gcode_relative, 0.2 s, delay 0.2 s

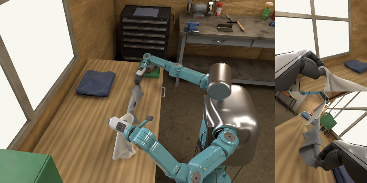R 640 -411 929, 14 27 -95, 41 86 30, 0, tips 16 42 123, 21 55 125, 4 57 125. L 633 315 1251, 25 -68 -70, -93 3 -36, 0, tips 17 -40 124, 22 -55 125, 6 -56 124. Base. Camera 447 947 1979, 11 -76 -64, -99 -15 1

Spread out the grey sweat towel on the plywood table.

T2 G91 G1 X0.4 Y5.4 Z2.5
